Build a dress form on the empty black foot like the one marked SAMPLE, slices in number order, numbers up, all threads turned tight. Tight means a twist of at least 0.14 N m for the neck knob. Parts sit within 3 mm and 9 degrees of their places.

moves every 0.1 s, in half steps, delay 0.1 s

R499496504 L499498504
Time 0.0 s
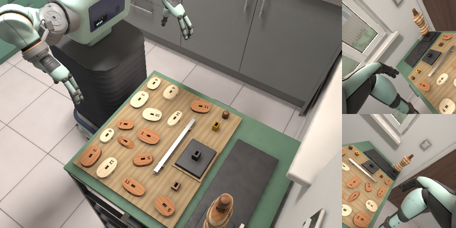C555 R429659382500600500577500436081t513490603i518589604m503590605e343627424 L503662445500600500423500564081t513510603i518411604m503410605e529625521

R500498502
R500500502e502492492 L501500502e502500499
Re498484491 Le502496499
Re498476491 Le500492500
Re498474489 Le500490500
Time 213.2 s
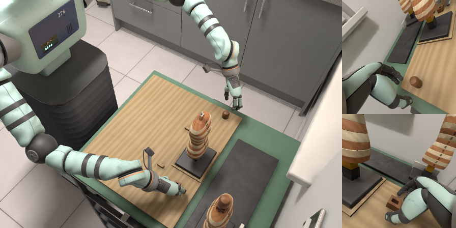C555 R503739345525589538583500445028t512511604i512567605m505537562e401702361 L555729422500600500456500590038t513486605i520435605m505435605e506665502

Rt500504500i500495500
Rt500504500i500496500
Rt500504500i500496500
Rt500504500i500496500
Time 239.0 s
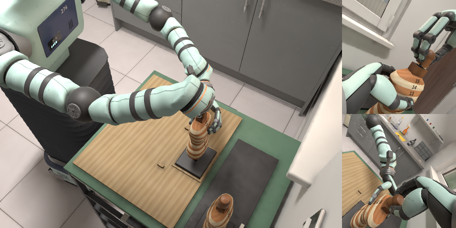C555 R521670371500600500554500584018t512524604i520555605m505554605e444653365 L522690372452521415413500549046t514490604i520432605m505431605e489682487

Rt504526489i498485495m499487494 L498500501t499480497i499510499m500511498
Rt504525490i498486496m499487495 Lt499484498i499507500m500508499
Rt504524491i498487496m499488495 Lt498488499i499505500m500506500
Rt504523491 Lt498490499i499504500m500505500
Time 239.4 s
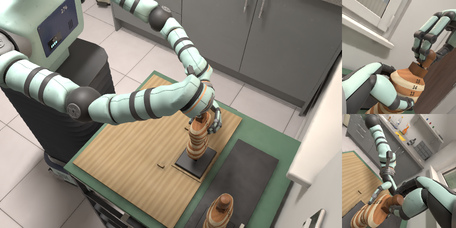C555 R521670371500600500555500584018t512524604i520555605m506554605e444653365 L522691372452521415413500549047t514491605i520432605m506431605e489682487

R498496501500504500500t504521492i498488496m499489496
R498496501500526500500t503520493m499490496 Lt498485498i499506499m499508498
R496496501500550500500t503519493i498489496 Lt498480497i499509499m499510498
R494496501500574500500 Lt498478497i499510499m499511498
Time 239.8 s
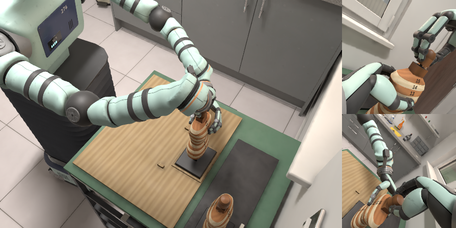C555 R521670371500600500566500575018t512524604i520555605m505554605e443655363 L522691372452521415413500549048t514492604i520432605m506431605e489682487

R496498501500590500500m500491496e476550478
R498496501500596500500t503520493i498488496m500490496 Lt498479497i499509499
R497496503500598500500t503522492i498487496m500489496 Lt498480497
R497498503500600500500t504524491m499488495
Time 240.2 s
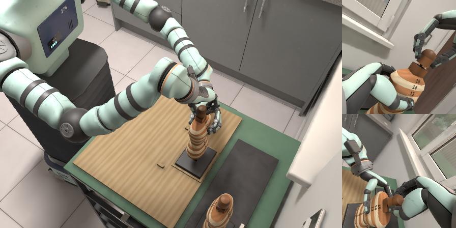C555 R521670371500600499599500516018t512524604i520555605m505554605e438665358 L522691372452521415413500549047t514491605i520432605m506431605e489682487

R497498503502600500500e515498522
R500496502502598500500 Lt498481497i499508499m500509498
R500498502500598500500 Lt498482497
R498498501498600501500
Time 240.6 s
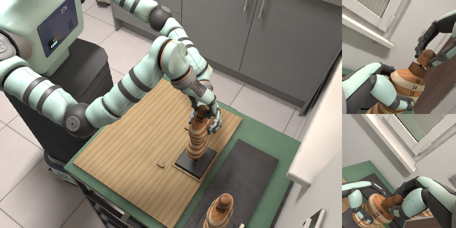C555 R521670371500600501582500443018t513524604i520555605m505554605e440665361 L522691372452521415413500549047t514491605i520432605m506431605e489682487

R498496501500598502500t503522491m500490495
R497496503500586502500
R498494501498574501500e533474588
R496496501498568501500e529468595
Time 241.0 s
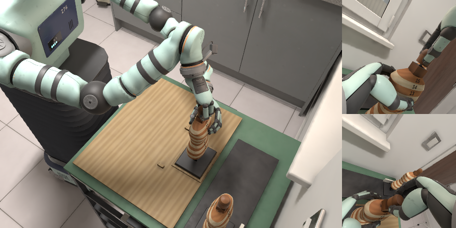C555 R521670371501600501527501404018t513523604i520554605m505553604e448661377 L522691372452521415413500549047t514491604i520432605m506430605e489682486

R493498504498564501500t502525490m500491496 Lt497484498
R492498508498552501500e514430553
R491496504500530502500t503526490i498487495m500490496e506450528 Lt497483498i499510499m499511498
Re502482509
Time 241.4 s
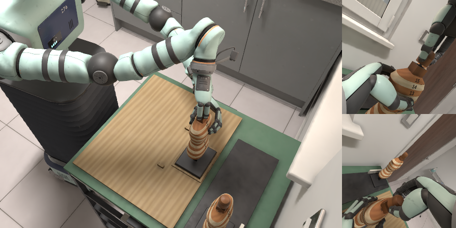C555 R521670371500600500483500401018t512523604i520554605m505554604e453651393 L522690372452521415413500549047t514491604i520432605m506430605e489682486

R494498501
hold
Lt498481497
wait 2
R492496500
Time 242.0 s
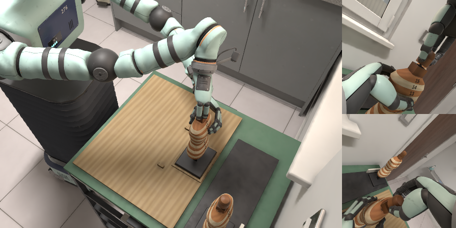C555 R521670371500600500482500402018t512523604i520554605m505554605e453649395 L522691372452521415413500549047t514491604i521432605m506430605e489682487

Rt504524491
R492498500
hold
hold
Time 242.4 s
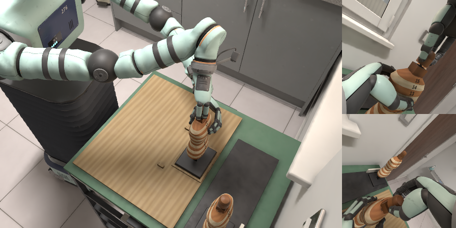C555 R521670371500600500482500402018t512523604i520554605m505553605e453650395 L522691372452521415413500549047t514491604i521432605m506430605e489682487

Rt504523492i498488496m500491496
Rt502512497i499494498m500495498
R494498501500494500500t499500500i500501500m499500500
R494498501500474500500t500499500m500501500
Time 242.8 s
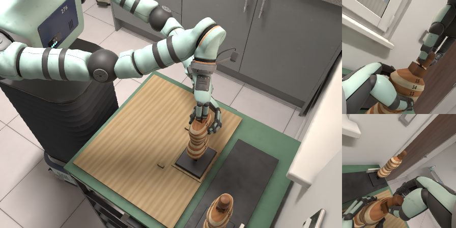C555 R521670371500600500483500401019t512523604i520554605m505553605e453650395 L522691372452521415413500549047t514491604i521432605m506430605e489682487

R494498501500450500500t500499500i500502500m500502500
R494496499500426500500t500499500i500502500m500503500
R496498499500408500500t500497500i500503500m500504500
R496498501500400500500t500495500i500505500m500506500e464540401 Lt497482497
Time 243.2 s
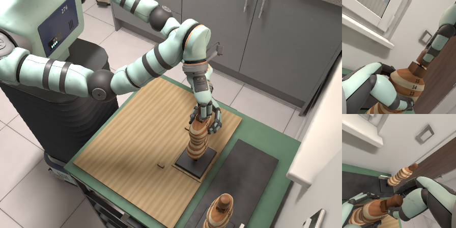C555 R521670371500600500528500404024t512520604i520557605m505556605e451663388 L522691372452521415413500549047t514491604i521432605m506430605e489682487

R496498501502400500500t500496500
R496498499502400500500t500498500
R496496499502398500500
R498496500502398500500
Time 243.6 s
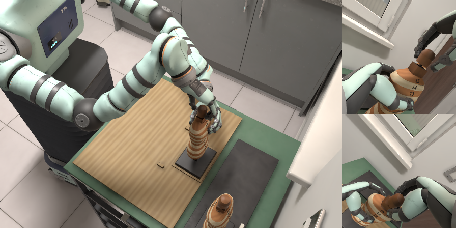C555 R520670371500600499587500451032t512517604i520561605m505561605e443670369 L522691372452521415413500549047t513491604i521432605m506430605e489682487

R499496498504400501500
R499494498504400499500
R500494500502400499500
R500496498502400500500
